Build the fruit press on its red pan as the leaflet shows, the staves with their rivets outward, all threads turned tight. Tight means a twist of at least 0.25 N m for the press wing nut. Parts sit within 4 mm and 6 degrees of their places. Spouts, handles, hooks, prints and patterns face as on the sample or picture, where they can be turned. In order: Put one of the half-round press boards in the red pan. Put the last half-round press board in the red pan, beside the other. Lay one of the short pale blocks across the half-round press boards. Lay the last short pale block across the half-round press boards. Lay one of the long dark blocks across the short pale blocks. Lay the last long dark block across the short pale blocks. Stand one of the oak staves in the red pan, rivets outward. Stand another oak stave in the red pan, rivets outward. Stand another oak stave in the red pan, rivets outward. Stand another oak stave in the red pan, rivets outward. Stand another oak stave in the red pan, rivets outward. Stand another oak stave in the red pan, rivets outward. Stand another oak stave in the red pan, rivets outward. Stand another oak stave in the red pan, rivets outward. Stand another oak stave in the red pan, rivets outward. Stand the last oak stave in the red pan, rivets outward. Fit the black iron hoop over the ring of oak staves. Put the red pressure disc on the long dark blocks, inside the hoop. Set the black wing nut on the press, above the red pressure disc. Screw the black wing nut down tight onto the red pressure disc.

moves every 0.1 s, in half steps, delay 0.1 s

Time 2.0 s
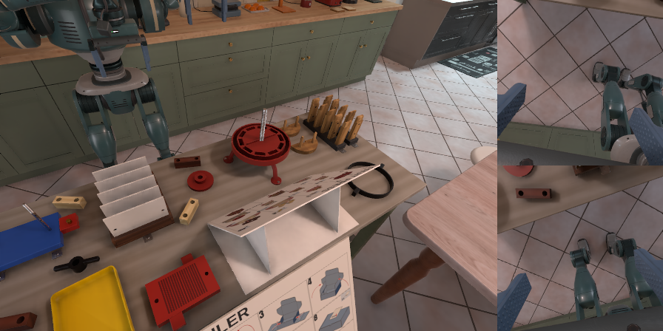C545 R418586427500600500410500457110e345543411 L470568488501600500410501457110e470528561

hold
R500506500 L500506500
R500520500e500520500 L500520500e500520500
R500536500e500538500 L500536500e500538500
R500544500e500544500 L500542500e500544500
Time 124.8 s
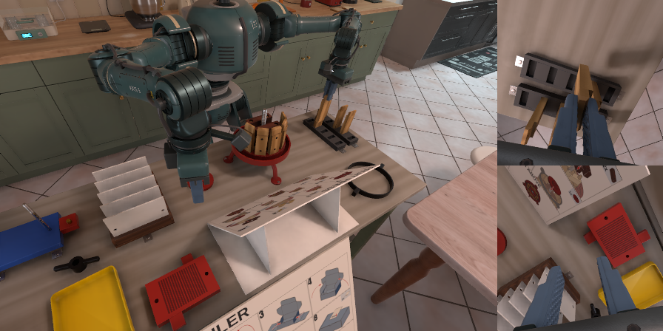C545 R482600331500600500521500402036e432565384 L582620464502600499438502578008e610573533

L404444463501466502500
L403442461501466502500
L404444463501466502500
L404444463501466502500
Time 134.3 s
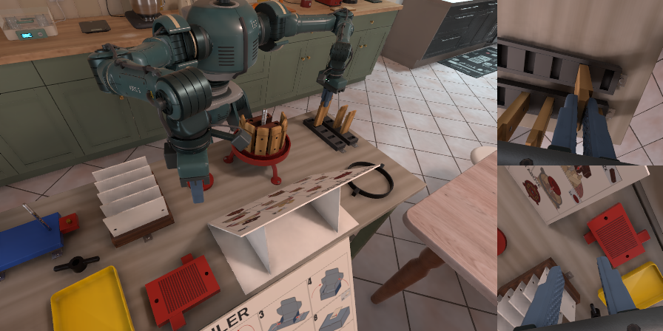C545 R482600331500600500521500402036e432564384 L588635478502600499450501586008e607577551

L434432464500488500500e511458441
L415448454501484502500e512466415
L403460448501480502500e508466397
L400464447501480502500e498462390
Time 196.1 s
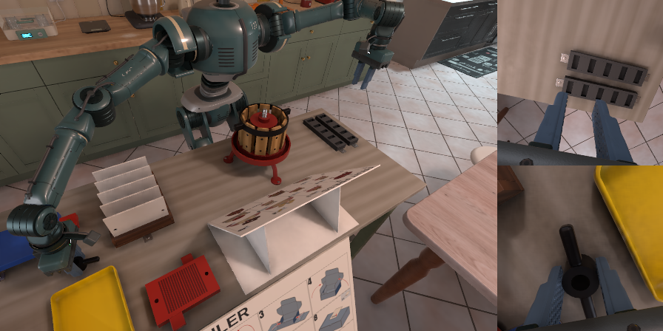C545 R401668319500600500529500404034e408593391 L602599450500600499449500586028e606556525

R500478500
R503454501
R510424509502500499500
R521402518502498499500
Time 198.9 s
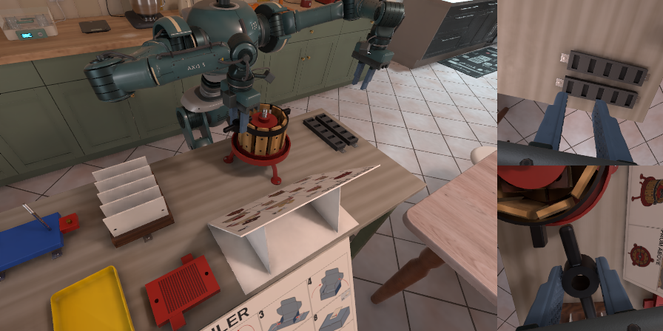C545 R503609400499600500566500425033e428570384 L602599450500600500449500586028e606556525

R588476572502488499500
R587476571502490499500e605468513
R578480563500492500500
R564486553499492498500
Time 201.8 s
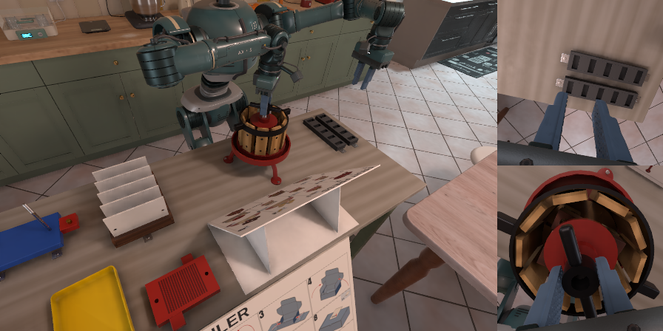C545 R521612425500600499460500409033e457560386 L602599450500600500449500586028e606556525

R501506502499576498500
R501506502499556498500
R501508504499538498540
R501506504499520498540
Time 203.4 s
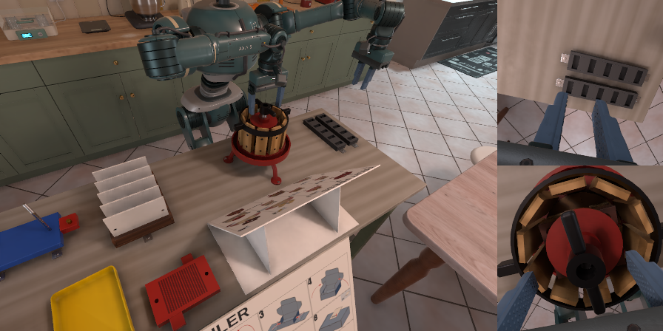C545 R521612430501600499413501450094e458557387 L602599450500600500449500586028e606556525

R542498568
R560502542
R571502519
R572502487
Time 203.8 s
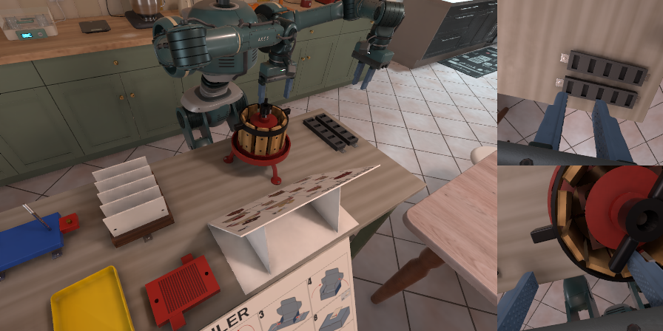C545 R531612442501600499413500450094e472553393 L602599450500600500449500586028e606556525

R565500462
R543500438499500498500
R518500427
R488500426e457504475
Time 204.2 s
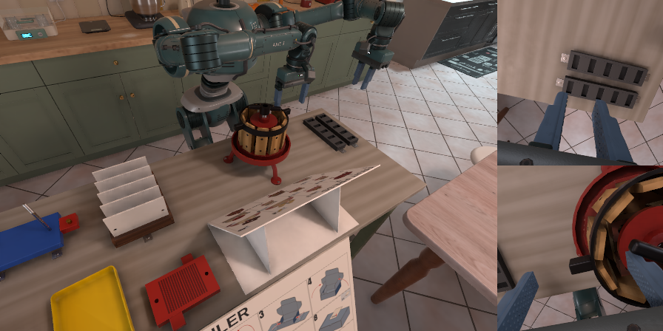C545 R543612433501600499413500450094e478556395 L602599450500600499449500586028e606556525

R462502435e443502472
R439502456e432504469
R427502482e432500476
R428500511
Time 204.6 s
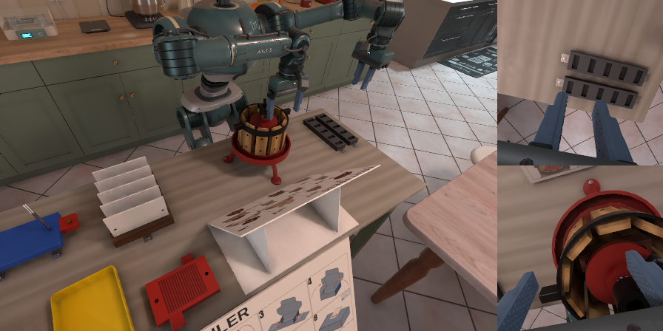C545 R534612422502600499413501450093e467557389 L602599450500600499449500586028e606556525

R437500531
R462500529
hold
hold
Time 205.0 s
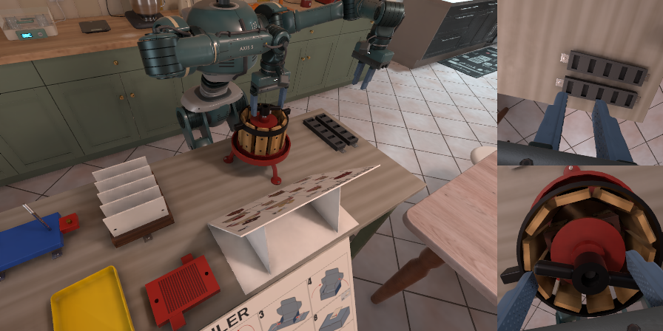C545 R523612426502600498413501450094e458556387 L602599450500600500449500586028e606556525

hold
R495500534
R497498567
R518500579
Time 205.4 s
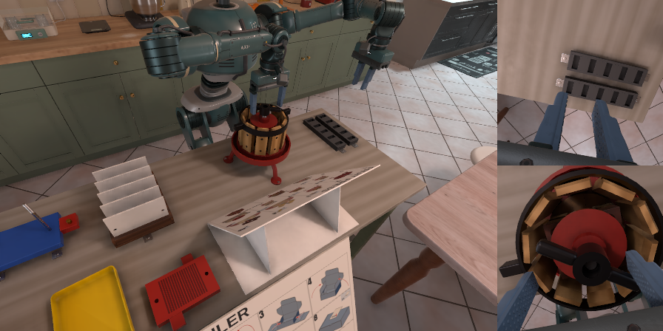C545 R522612431501600499413500450094e459556388 L602599450500600500449500586028e606556525

R545502565
R567504539
R579504512e561500529
R575504477e538504518
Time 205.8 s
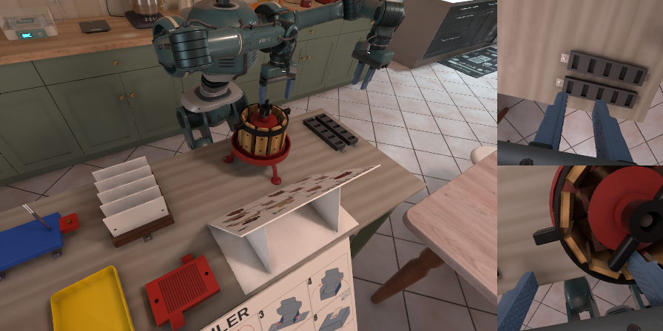C545 R532613442501600499413500450094e473554393 L602599450500600500449500586028e606556525

R560502448
R529502428
R500502419
R469500426
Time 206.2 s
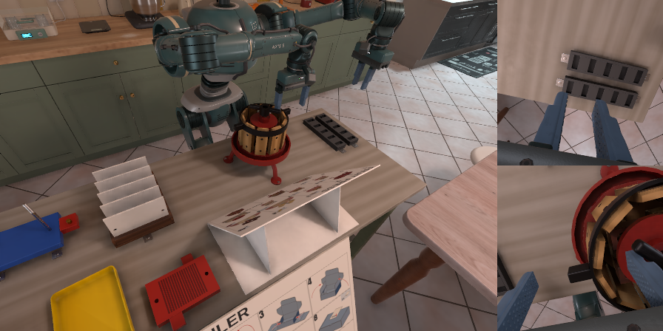C545 R542613431501600499413500450094e478556394 L602599450500600499449500586028e606556525

R445498448
R426498478
R419498506e434492481
R433500537e459486493
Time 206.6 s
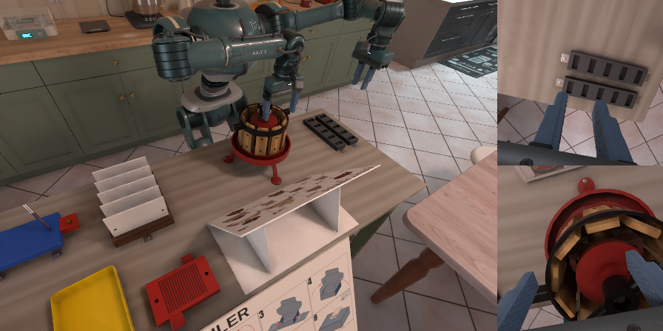C545 R530613422502600499413501450094e464558388 L602599450500600500449500586028e606556525

R454500561
R486500578
R514502580
R544504563
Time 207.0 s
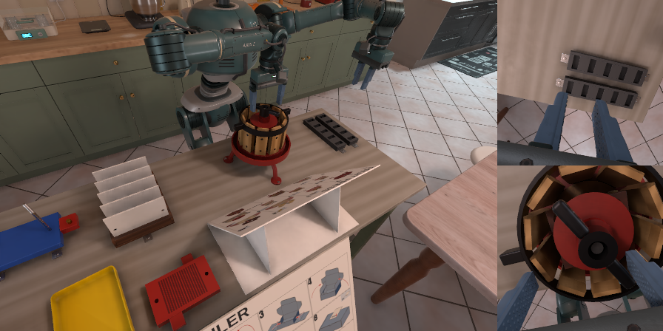C545 R523613435502600498413501450094e462555388 L602599450500600500449500586028e606556525

R566504542
R578504510
R575504477e541506519
R557502447
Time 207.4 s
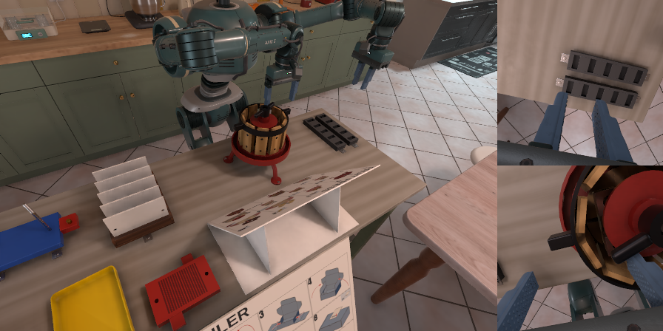C545 R536614441501600499413500450094e476555394 L602599450500600500449500586028e606556525

R534502428
R500500419
R471500425
R443500448
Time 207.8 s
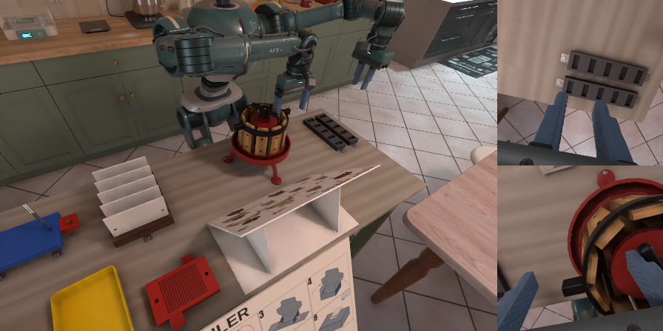C545 R541614427501600499413501450094e475557393 L602599450500600499449500586028e606556525

R425500474
R422498507e436490483
R431498531
R459500528
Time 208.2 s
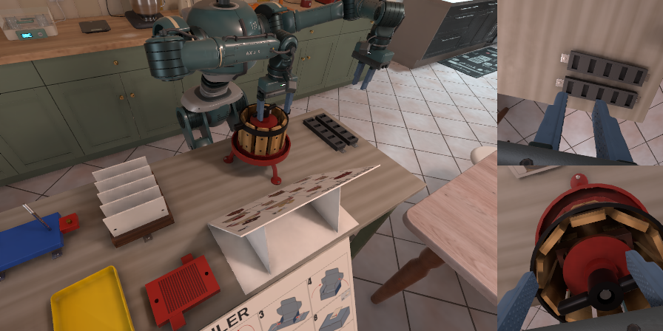C545 R526614424502600499413501450094e461557387 L602599450500600500449500586028e606556525

R485500512
hold
hold
R497500533
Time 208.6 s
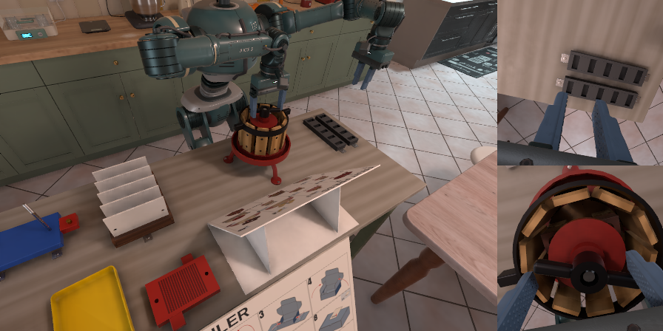C545 R523614426501600499413501450094e458556387 L602599450500600500449500586028e606556525

R497500563
R515500576
R536502564
R556504543
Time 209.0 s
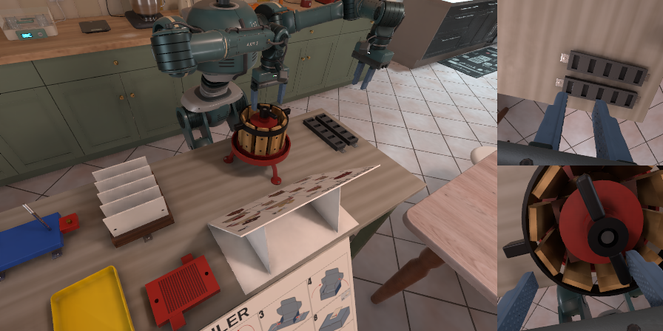C545 R524614438501600498414500450094e465555389 L602599450500600500449500586028e606556525

R570504524e561498529
R574502492e546504522
R566502465e527510511
R545502443e503514497
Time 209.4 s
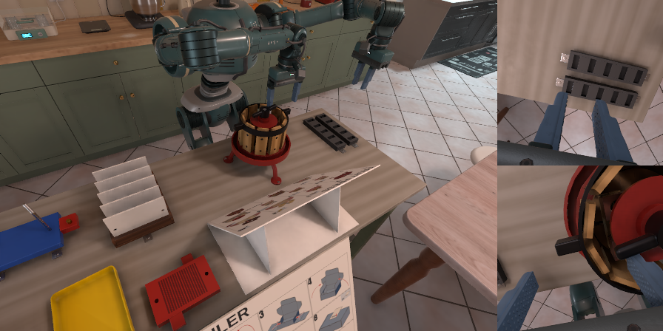C545 R539614440501600499413500450094e478554395 L602599450500600499449500586028e606556525

R522502430e484512486
R494500425e461510476
R469500432e447506472
R449500454e441504472
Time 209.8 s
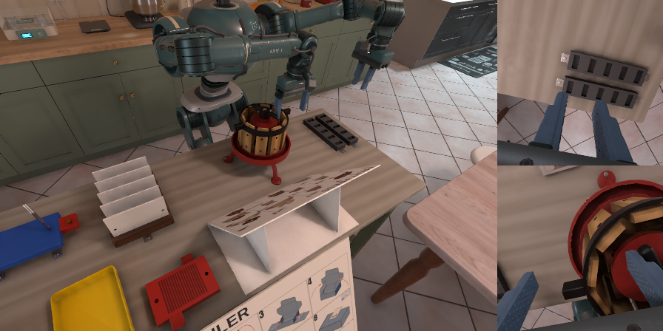C545 R541615426501600499413501450094e475557393 L602599450500600499449500586028e606556525

R441500477e441500477
R445500496
R457500505
R471498508
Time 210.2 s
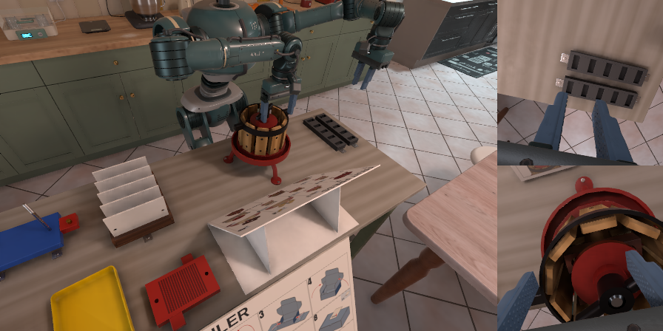C545 R530615422502600499413501450094e463557388 L602599450500600500449500586028e606556525

R478498510
R486500509
R492500507
R496500506
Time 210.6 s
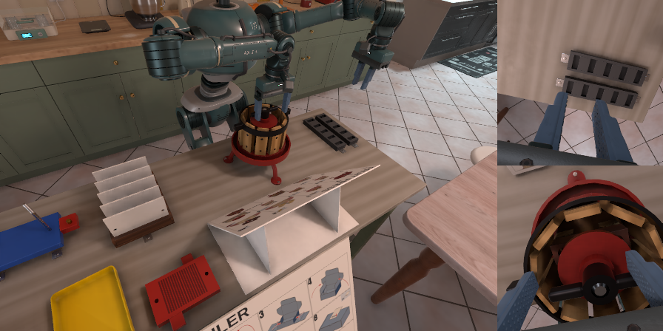C545 R526615424502600498414501450093e460557387 L602599450500600500449500586028e606556525

hold
hold
R502500499
R506498494
R508480493
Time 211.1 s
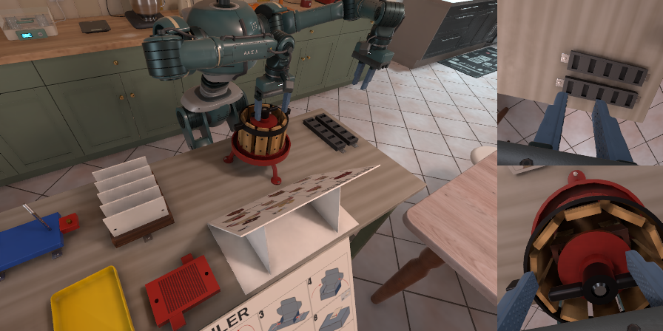C545 R526614424502600498414501449094e460557387 L602599450500600500449500586028e606556525

R504460494
R496438489
R486428473502500499516
R472440446e452482496
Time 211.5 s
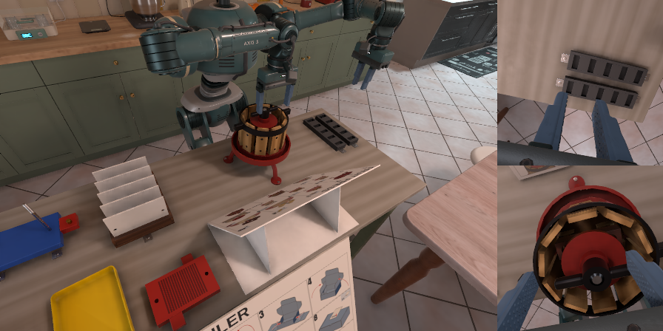C545 R526605421501600499414500450094e459554388 L602599450500600500449500586028e606556525

R459462421e437496491
R450480408e428510488
R448488402e430518489
R447490400e436518493
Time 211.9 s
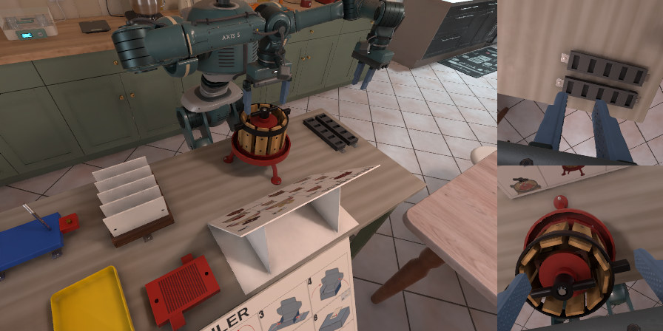C545 R517597405502600500414501450110e447553387 L602599450500600500449500586028e606556525

R447492400501500502500e443520495
R448492402e451516499
R447490400e456512501
R448490402e465508502
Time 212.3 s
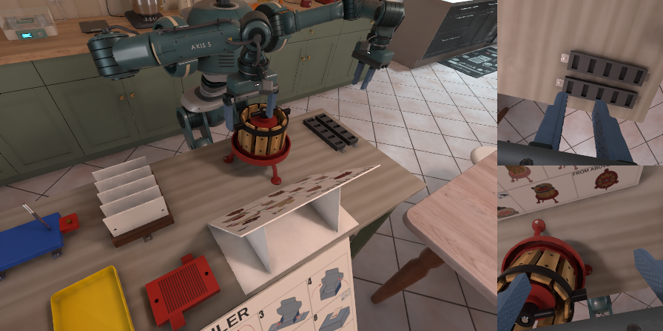C545 R506595384501600500414501450110e434557386 L602599450500600499449500586028e606556525

R447490400
R448490402
R451492405499500503500
R459504421
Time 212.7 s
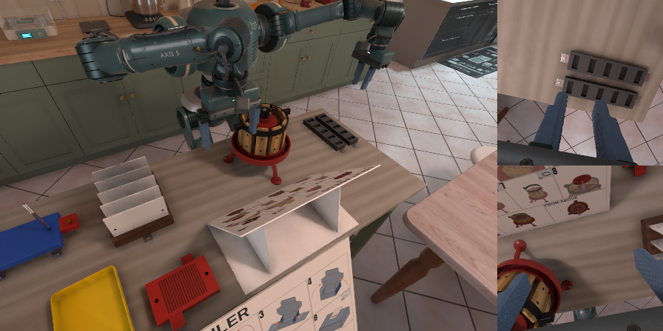C545 R495593363501600500414501450110e426560386 L602599450500600499449500586028e606556525

R470520441
R483534464
R492538484
R497526497
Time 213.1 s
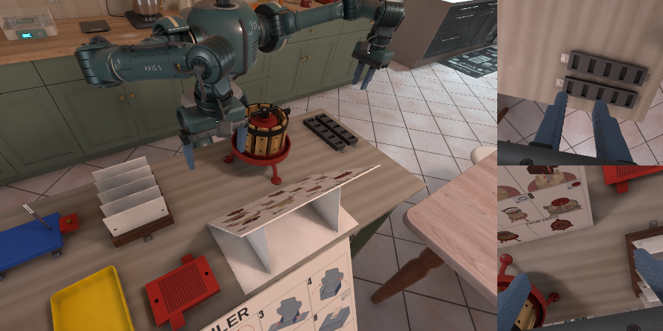C545 R489598352500600500414500450110e425562386 L602599450500600500449500586028e606556525

hold
hold
hold
hold
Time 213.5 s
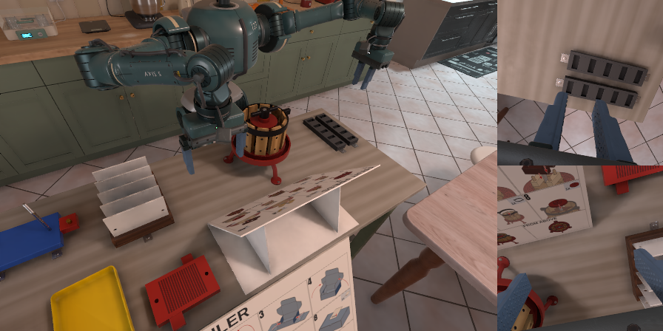C545 R489600352500600500414500450110e424564386 L602599450500600500449500586028e606556525

hold
hold
hold
hold
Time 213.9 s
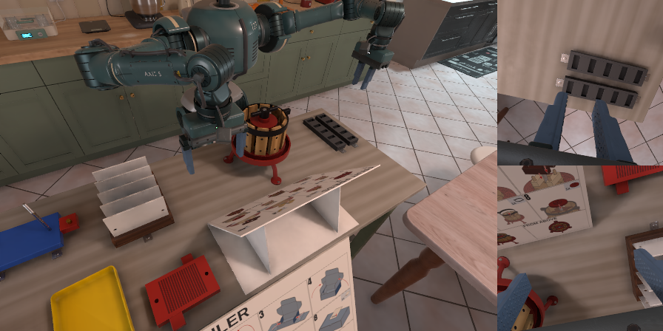C545 R489600352500600500414500450110e424564386 L602599450500600500449500586028e606556525

done
